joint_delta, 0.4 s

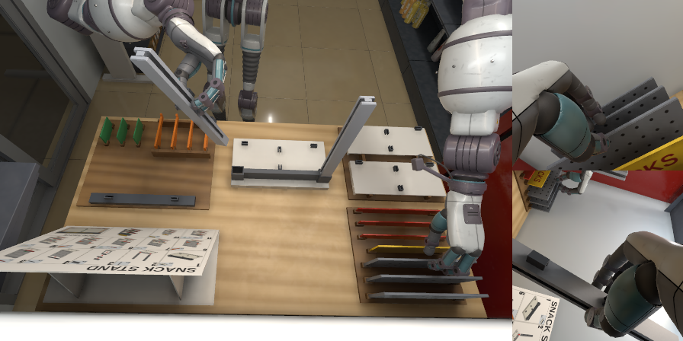R joints 60 24 -60 117 2 -49 -19, 711 128 1202, 96 -1 -27, 6 98 20, 22, tips 22 36 153, 30 78 154, 5 79 154. L joints -67 126 27 58 79 3 51, 837 729 993, 31 6 -95, -93 -20 -32, 15, tips 22 -40 153, 30 -76 155, 6 -76 154. Torso joints 557. Base. Camera 1056 322 1639, -46 -7 -89, -23 97 4

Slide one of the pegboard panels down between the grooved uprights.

R502483424461420620437485t503528491i499483494m501491497 L501498503502500498497499t500500500i500500500m500500500 B500500500
